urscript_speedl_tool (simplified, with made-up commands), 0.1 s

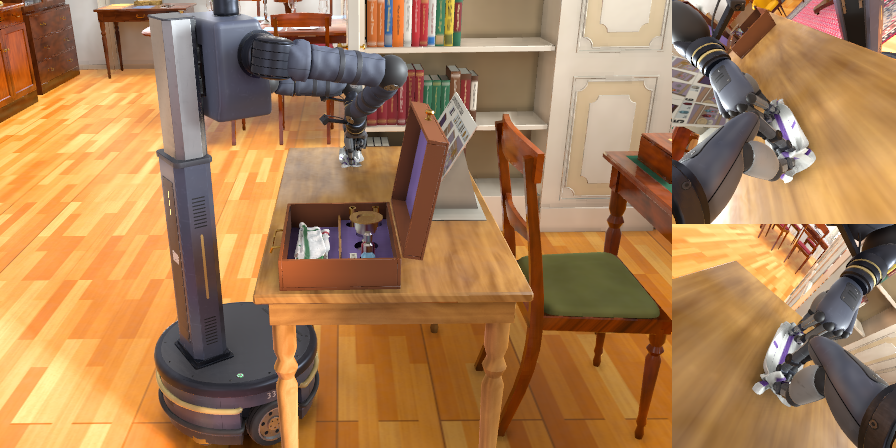R 39 725 2286, 0 100 3, -1 -3 100, 0, tips 14 34 124, 24 47 124, 6 48 124, -10 42 56, -22 42 51. L 36 718 2390, 0 100 0, -1 0 100, 1, tips 15 -34 125, 24 -49 125, 7 -51 125, -10 -43 56, -22 -42 51. Base. Camera 742, -1 39 92, 100 2 0

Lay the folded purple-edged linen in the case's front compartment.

right: speedl(in_tool([0.000, 0.002, -0.055, 0.00, 0.00, 0.00]), a=5)
right: rq_move(255)
right: set_thumb([0.000, 0.000, 0.000])
right: set_index([0.000, 0.000, 0.000])
right: set_middle([0.000, 0.000, 0.000])
right: set_ring([0.000, 0.000, 0.000])
right: set_little([0.000, 0.000, 0.000])
left: speedl(in_tool([0.000, -0.002, -0.039, 0.00, 0.00, 0.00]), a=5)
left: rq_move(255)
left: set_thumb([0.000, 0.000, 0.000])
left: set_index([0.000, 0.000, 0.000])
left: set_middle([0.000, 0.000, 0.000])
left: set_ring([0.000, 0.000, 0.000])
left: set_little([0.000, 0.000, 0.000])
set_base([0.000, 0.000, 0.00])
